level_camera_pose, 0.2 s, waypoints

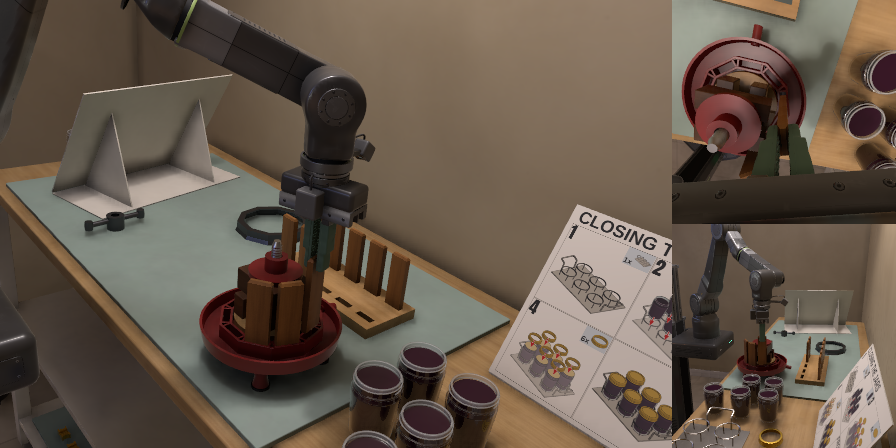R 14 402 778, 0 100 0, 86 0 -51, 9. Base. Camera 600, 4 40 91, 99 -10 0
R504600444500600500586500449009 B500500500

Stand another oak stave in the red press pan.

R504603445500600500586500449000
